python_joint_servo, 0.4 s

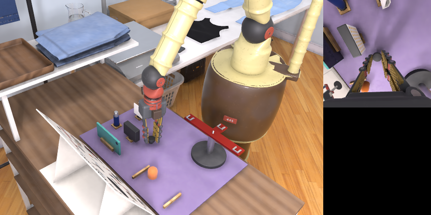R joints 27 21 37 91 1 30 -77, 517 -242 868, 0 0 -100, -76 64 0, 29. Torso joints 259. Camera 1341 134 1741, -72 -30 -62, -42 91 5
arm.servo_j([0.466, 0.361, 0.654, 1.591, 0.013, 0.530, -1.347])
arm.gripper.move(0.029)
torso.move(0.259)

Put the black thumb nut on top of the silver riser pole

arm.servo_j([0.467, 0.323, 0.635, 1.606, 0.012, 0.574, -1.347])
arm.gripper.move(0.021)
